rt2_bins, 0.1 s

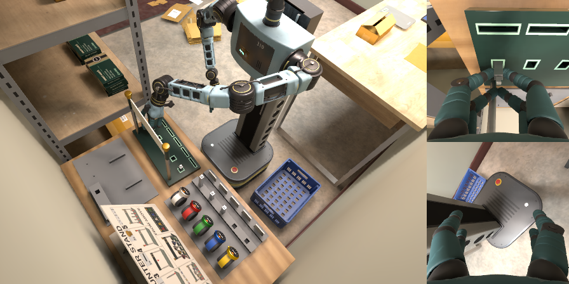R 63 -168 562, 6 61 -79, 63 -64 -45, 112, tips 19 -66 131, 19 66 131, -19 66 131, -19 -66 131. L 595 -83 904, 42 -2 -91, 5 100 0, 8, tips 19 13 130, 19 -11 130, -19 -5 128, -19 5 128. Base. Camera 860 562 1880, -39 -36 -85, -78 62 9

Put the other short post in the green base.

0 128 128 128 128 128 128 0 128 128 128 128 128 128 128 128 128 128 128 128 128 128 128 128 128 128 233 128 131 129 128 123 129 128 125 129 128 131 129 128 128 128
